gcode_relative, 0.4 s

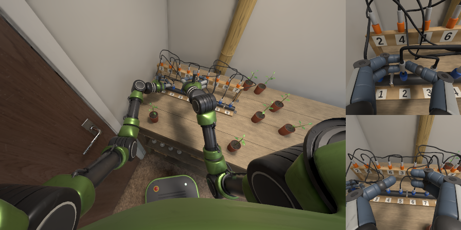R 606 -200 1109, 85 -42 -31, -41 -91 8, 27, tips 0 -23 130, 12 22 130, -12 22 130. L 772 -49 962, 82 -47 -34, -54 -83 -16, 5, tips 0 11 128, 12 -11 131, -12 -12 131. Base. Camera 101 -9 1610, 50 -7 -86, -13 -99 0

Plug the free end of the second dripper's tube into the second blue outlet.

T1 G91 G1 X0.2 Y-0.2 Z-2.9 A0.0 B0.0 C0.0 S27.2
T2 G91 G1 X1.2 Y0.7 Z-0.2 A0.0 B0.0 C0.0 S0.0
